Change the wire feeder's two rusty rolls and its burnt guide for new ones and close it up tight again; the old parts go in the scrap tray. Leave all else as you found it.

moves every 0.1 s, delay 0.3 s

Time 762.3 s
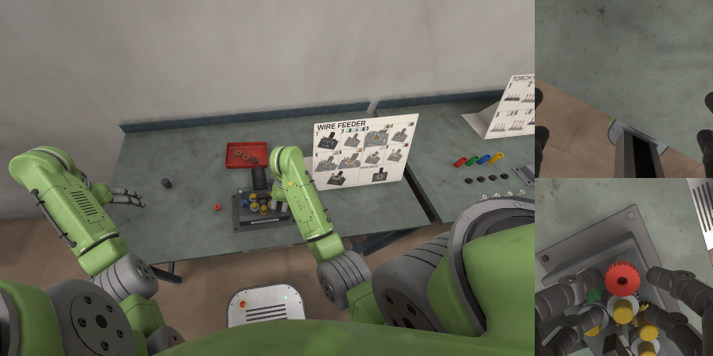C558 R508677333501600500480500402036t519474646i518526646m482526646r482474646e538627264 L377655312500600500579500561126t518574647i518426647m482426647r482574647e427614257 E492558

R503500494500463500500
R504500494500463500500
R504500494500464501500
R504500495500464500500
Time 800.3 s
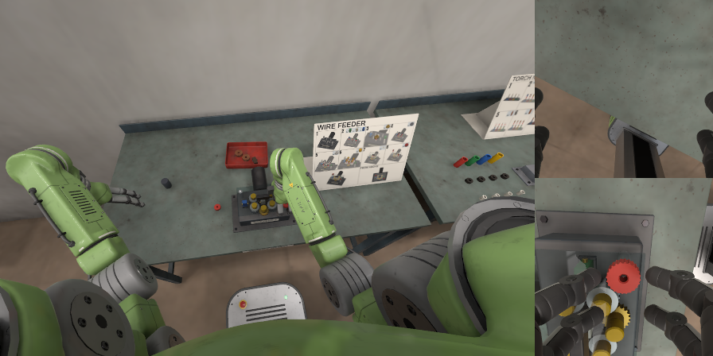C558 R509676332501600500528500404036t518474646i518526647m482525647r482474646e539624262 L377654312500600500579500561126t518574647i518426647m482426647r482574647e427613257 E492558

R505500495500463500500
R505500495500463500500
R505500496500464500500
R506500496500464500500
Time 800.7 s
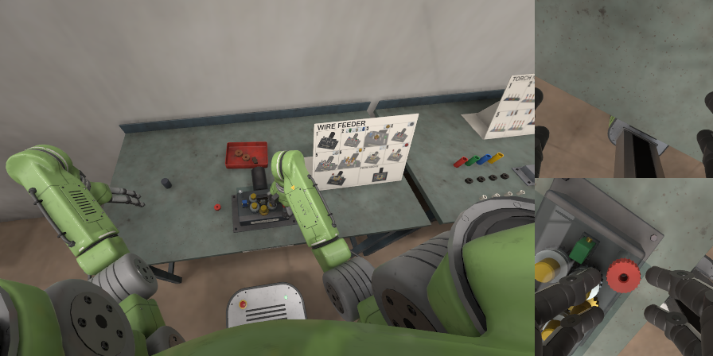C558 R510677329501600501574500432036t518474646i518526647m482525647r482474646e540622259 L377654312500600500579500561126t518574647i518426647m482426647r482574647e427613257 E492558

R506500497500464501500
R506500499500463501500
R507500501500464500500e501500499
R507500501501464500500
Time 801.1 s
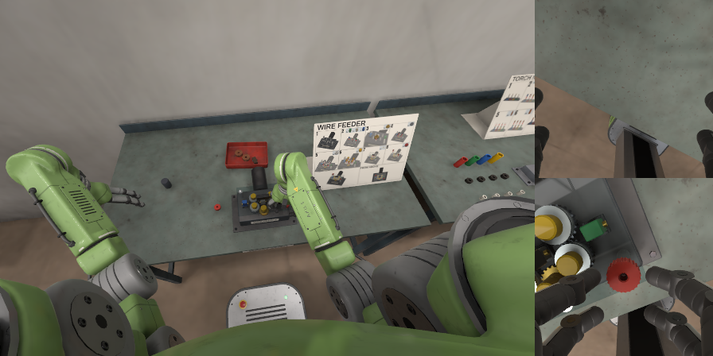C558 R512677328500600501598500481036t518474646i518526647m482525647r482474646e541620257 L377654312500600500579500561126t518574647i518426647m482426647r482574647e427613258 E492558

R506499501501468500500
R504498500500475500500
R503499500500484500500
R502499500500493500500
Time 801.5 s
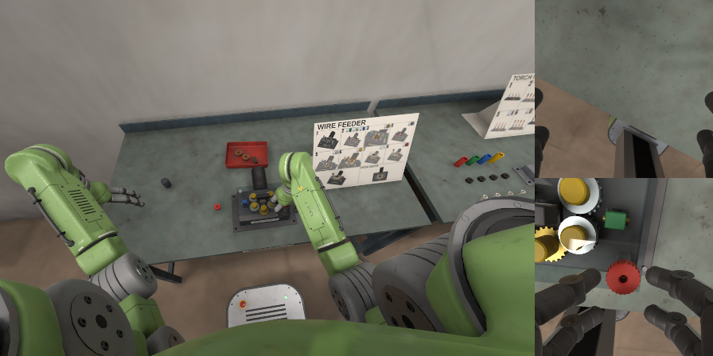C558 R514676329499600501594501535036t518474646i518526647m482525647r482474646e542618256 L377654312500600500579500561126t518574647i518426647m482426647r482574647e427613258 E492558

R501500499
hold
hold
Rt500505500i500495500m500494500r500504500
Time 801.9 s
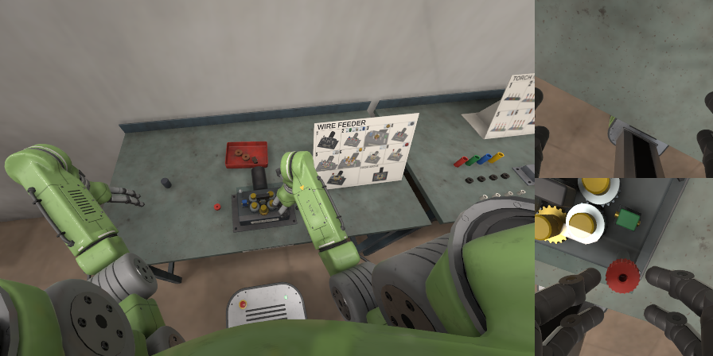C558 R515676329499600500585501553036t518474646i518526647m482525647r482474646e542617256 L377654312500600500579500561126t518574647i518426647m482426647r482574647e427613258 E492558

R500500499
Rt500505500i500495500m500494500r500504500
Rt500505500i500495500m500494500r500504500
Rt500505500i500495500m500494500r500504500
Rt500499500i500499500m500494500r500504500
Rt500499500m500494500r500504501
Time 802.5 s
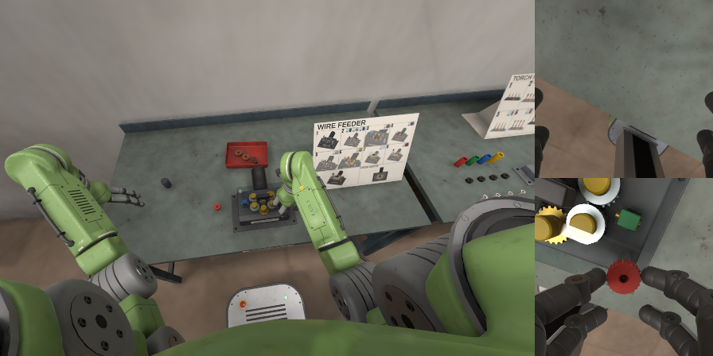C558 R514676329499600500585500552026t518479646i518521647m482520647r482478646e542617256 L377654312500600500579500561126t518574647i518426647m482426647r482574647e427613258 E492558

Ri500500499m500494499r500504500
Rm500494500r500505500
Rm500494500r500506500
Rm500495500r500505500
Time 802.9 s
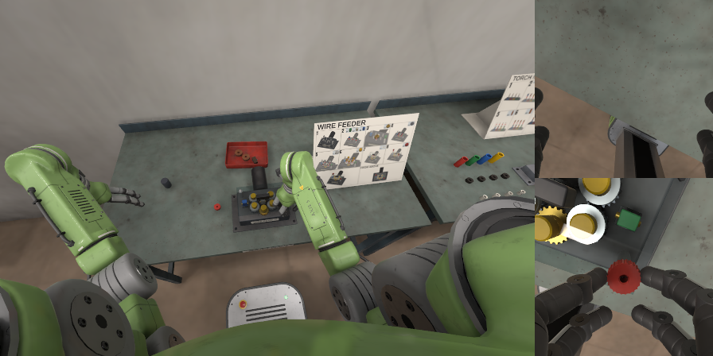C558 R515676329499600500585500552025t518480647i518521647m482513647r482482647e542617256 L377654312500600500579500561126t518574647i518426647m482426647r482574647e427613258 E492558

Rm500496500r500505500
Rr500505500
Rr500505500
Rr500506499
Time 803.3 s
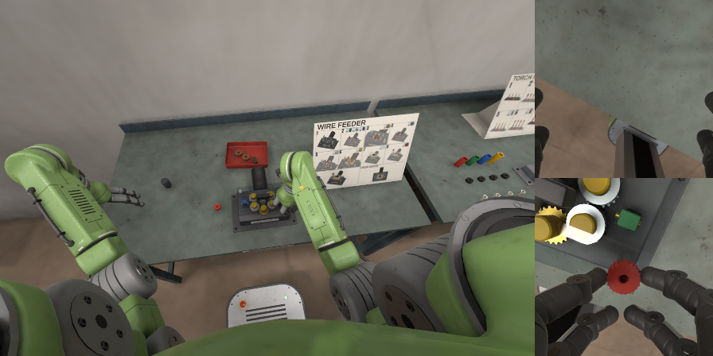C558 R514676329499600500585501552025t518480647i518521646m482506647r482488647e542617256 L377654312500600500579500561126t518574647i518426647m482426647r482574647e427613258 E492558

Rt500515495i500481493m500479489r500519490
Rt500528486i500463480m500463473r500535475
Rt500536478i500452467m500453457r500545460
Rr500544462
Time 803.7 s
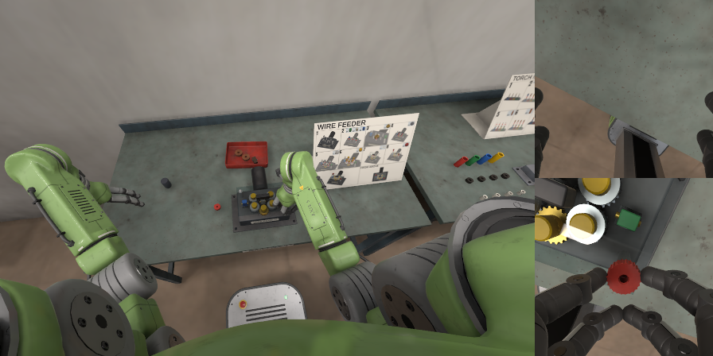C558 R514676329499600500585501552025t518480647i518521646m482506648r482492647e542617256 L377654312500600500579500561126t518574647i518426647m482426647r482574647e427613258 E492558

hold
Rm500454459
Rt500534480
hold
R501498499500504500500
R500499498500511500500
R499499498500516500500
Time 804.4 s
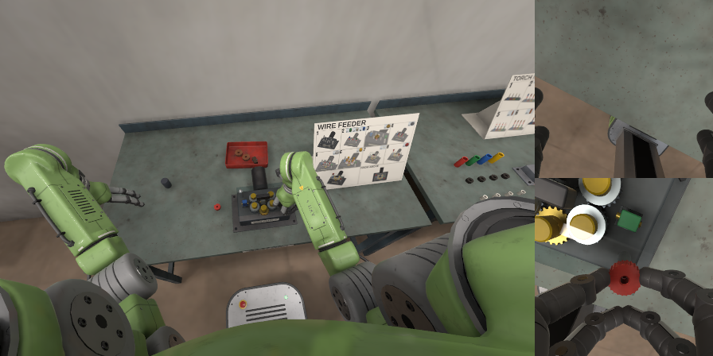C558 R514676329499600500585500552019t519484646i518518645m482503646r482494645e542617256 L377654312500600500579500561126t518574647i518426647m482426647r482574647e427613257 E492558

R499498497500517500500
R499498498501517500500
R499499498501518500500
R499498498500518500500
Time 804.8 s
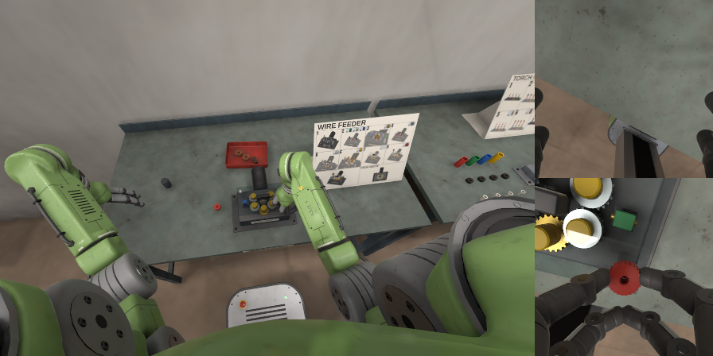C558 R514676328500600500592500540019t519484646i518518645m482503646r482494645e542618256 L377654312500600500579500561126t518574647i518426647m482426647r482574647e427613257 E492558

R498499498500518501500
R498499498500518501500
R498499498500517500500
R498499498500517500500
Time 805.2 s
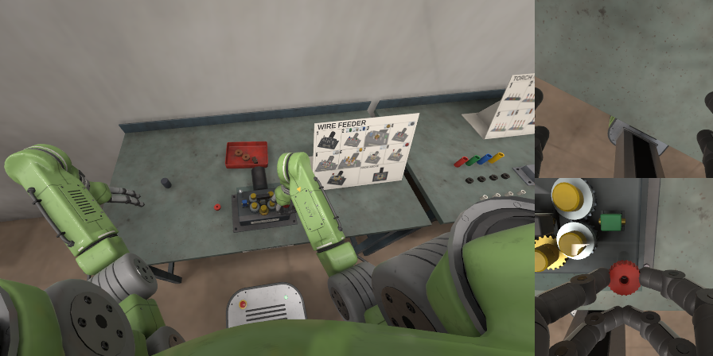C558 R513676328500600501599500515019t519483646i518518645m482503646r482494645e542619256 L377654312500600500579500561126t518574647i518426647m482426647r482574647e427613257 E492558

R498499499500518500500
R498499499500518500500
R498499498501517500500
R498499498501517500500
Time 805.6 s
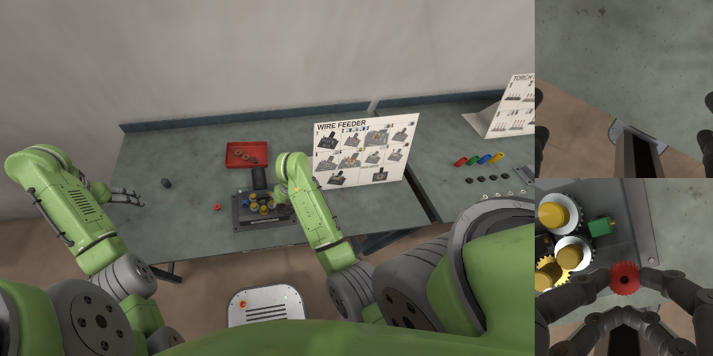C558 R512676328500600501599500489019t519484646i518518645m482503646r482494645e541620257 L377654312500600500579500561126t518574647i518426647m482426647r482574647e427613257 E492558

R498499499500517500500
R497499499500518500500
R497499499500518501500
R498499500500517501500
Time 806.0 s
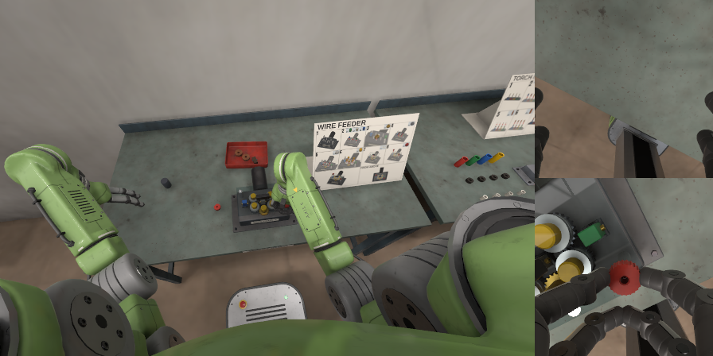C558 R511676328500600501593500464019t519484646i518518645m482503646r482494645e541622257 L377654312500600500579500561126t518574647i518426647m482426647r482574647e427613257 E492558

R498498500500517500500
R498498500500518500500
R498499500500518500500
R498498500500517500500
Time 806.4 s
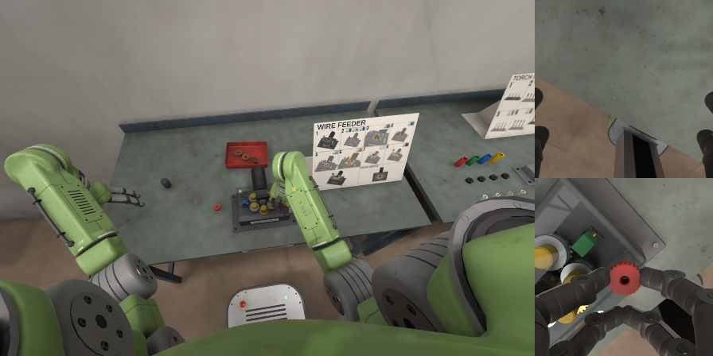C558 R510676329500600501581501441019t519484645i518518645m482503646r482494645e540623258 L377653312500600500579500561126t518574647i518426647m482426647r482574647e427613257 E492558

R498498500500517500500
R498498501500517500500
R498498501500517500500
R498498501501518500500
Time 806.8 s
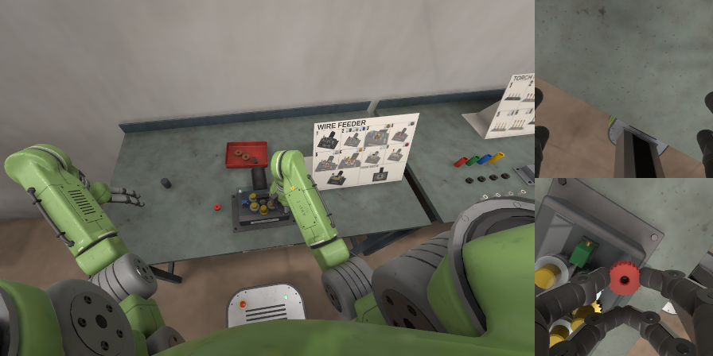C558 R509676330501600501563500422019t519484646i518518645m482503646r482494645e540624259 L377654312500600500579500561126t518574647i518426647m482426647r482574647e427613257 E492558

R498498501501518500500
R499498501500517500500
R499498501500517501500i501453467
R499498501500517500500
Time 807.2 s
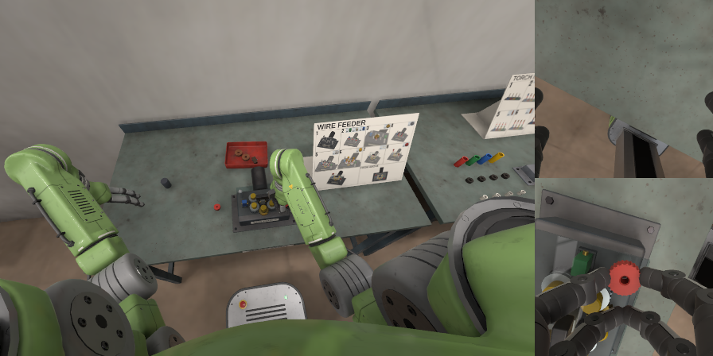C558 R509676331501600501540500408019t519484646i518518645m482503646r482494645e539625261 L377653312500600500579500561126t518574647i518426647m482426647r482574647e427613257 E492558

R499498501500517500500
R499498501500518500500
R499498501500518500500
R499498501500517500500
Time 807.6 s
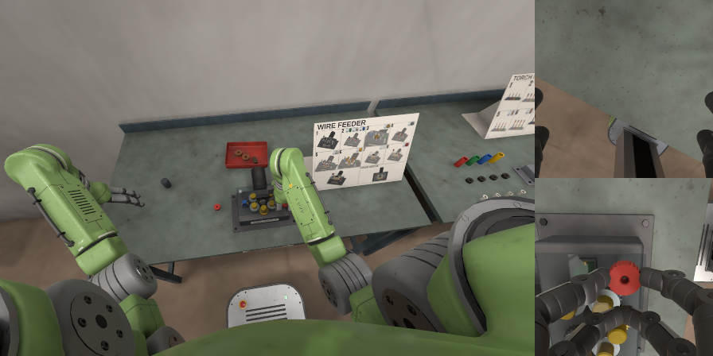C558 R508676332501600500515500401019t519484646i518518645m482503646r482494645e539627262 L377654312500600500579500561126t518574647i518426647m482426647r482574647e427613257 E492558

R499498501500517500500
R499498502501518500500i501453467
R499498502501518500500i501453467
R499498502500517500500i501453467
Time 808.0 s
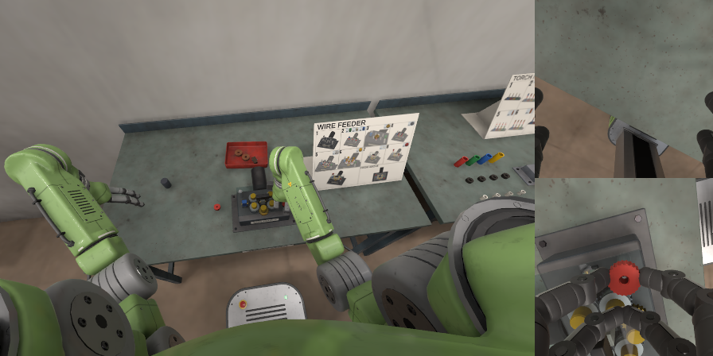C558 R508676333501600500489500401019t519483646i518518645m482503646r482494645e538628263 L377653312500600500579500561126t518574647i518426647m482426647r482574647e427613257 E492558

R499498502500517500500i501453467
R500498502500518500500i501453467
R500498502500518501500i501453467
R500498502500517501500i502453467
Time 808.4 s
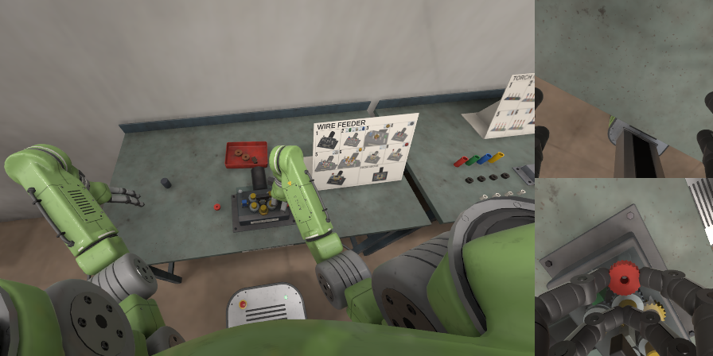C558 R509676334501600500464501407019t519483646i518518645m482503646r482494645e538629265 L377653312500600500579500561126t518574647i518426647m482426647r482574647e427613257 E492558

R500498502500517500500i502453467
R500498502500517500500i502453467
R500498502501517500500i502453467
R500498503501518500500i502453467
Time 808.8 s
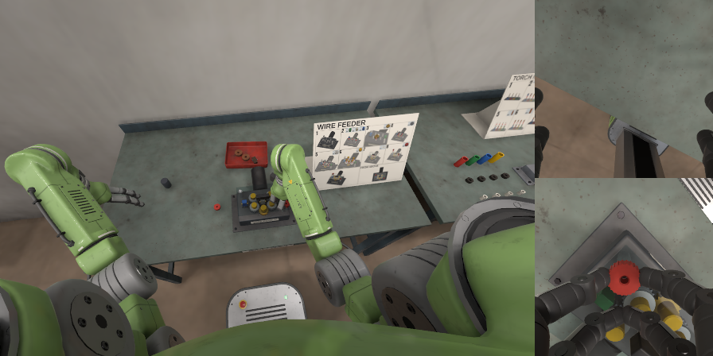C558 R509676335501600499441500419019t519483646i518518645m482503646r482494645e537630266 L377653312500600500579500561126t518574647i518426647m482426647r482574647e427613257 E492558

R501499503500518500500i502453467
R501499502500517500500i502453467
R502498502500517500500i502453467
R502498502500517500500i502453467
